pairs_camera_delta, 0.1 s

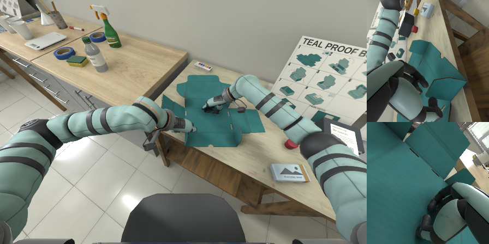R 132 -42 641, -1 56 83, -98 -16 10, 3, tips 14 29 87, 15 53 87, 5 36 61. L 0 33 498, -1 24 97, -100 3 -2, 12, tips 14 -22 90, 14 -57 91, 5 -37 62. Base. Head 0 48. Camera 503, 0 -56 -83

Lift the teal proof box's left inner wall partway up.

R: position x=+2 y=+7 z=+9 rotation rx=-0.3 ry=+0.4 rz=-0.4 grip=+8 thumb thumb_x=+0 thumb_y=-6 thumb_z=+4 index index_x=-1 index_y=+3 index_z=+4 middle middle_x=+0 middle_y=+0 middle_z=+0 | L: position x=+1 y=+2 z=+4 rotation rx=-0.3 ry=+0.0 rz=+0.0 grip=+1 thumb thumb_x=+0 thumb_y=+0 thumb_z=+0 index index_x=+0 index_y=+0 index_z=+0 middle middle_x=+0 middle_y=+0 middle_z=+0 | base forward=+0 left=+0 turn_left=+0.0 | head pan=+0.1 tilt=+0.0
